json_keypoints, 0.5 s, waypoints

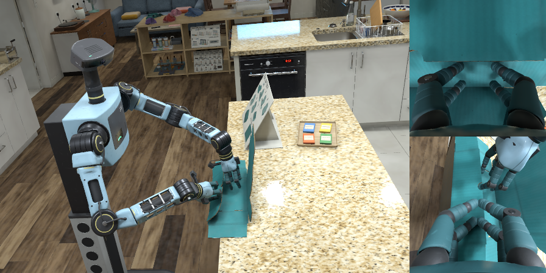R 486 -72 978, 44 69 -57, 81 -4 58, 0, tips 18 -5 131, 19 8 130, -19 5 129, -19 -7 130. L 565 57 937, 21 0 -98, 2 100 0, 43, tips 19 29 131, 19 -30 131, -19 -30 131, -19 30 131. Base. Camera 649 -1441 1969, -12 88 -46, 99 8 -10
{"right": {"points": [433.2, -155.2, 1046.0, 478.4, -71.8, 971.9, 494.6, -72.6, 983.5], "thumb": [18.4, -5.3, 130.6], "index": [18.6, 7.7, 130.5], "middle": [-18.6, 5.1, 129.3], "ring": [-18.6, -7.4, 130.4]}, "left": {"points": [539.7, 56.9, 1054.0, 565.2, 88.6, 936.8, 564.2, 25.2, 936.5], "thumb": [18.6, 29.3, 130.9], "index": [18.6, -30.3, 130.6], "middle": [-18.6, -29.7, 130.9], "ring": [-18.6, 30.1, 130.8]}, "base": [0.0, 0.0, 0.000]}

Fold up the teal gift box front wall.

{"right": {"points": [447.9, -147.1, 1047.1, 487.7, -70.8, 962.9, 505.2, -72.0, 972.5], "thumb": [18.4, -4.3, 129.6], "index": [18.6, 4.0, 129.0], "middle": [-18.6, 3.5, 128.8], "ring": [-18.6, -3.3, 128.8]}, "left": {"points": [540.0, 58.4, 1043.6, 564.9, 92.0, 926.2, 564.2, 24.4, 926.1], "thumb": [18.2, 31.8, 131.0], "index": [18.6, -32.5, 131.3], "middle": [-18.6, -30.1, 130.9], "ring": [-18.6, 30.1, 131.4]}, "base": [-0.1, 0.0, 0.000]}
